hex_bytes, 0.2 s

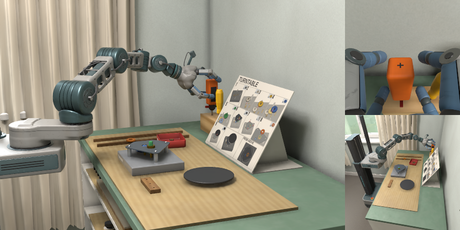R 158 383 2318, 87 43 25, -8 62 -78, 84, tips 0 -52 158, 52 0 157, 0 52 157, -51 0 157. Base. Camera 578, 0 21 98, 100 2 0

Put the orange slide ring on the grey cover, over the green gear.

8067FC7608008008007A4800800800800800800800800800800800800800800800
